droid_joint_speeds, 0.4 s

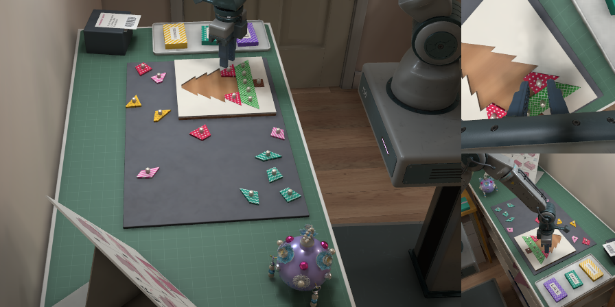R joints 17 34 -9 111 8 36 2, 495 -193 55, 0 0 -100, -53 -85 1, 25. Torso joints 546. Camera 600 1119 924, -7 -74 -67, -100 7 3

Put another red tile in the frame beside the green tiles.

[-0.03, 0.23, 0.03, -0.57, -0.04, 0.33, 0.00, 0.77, 0.000]
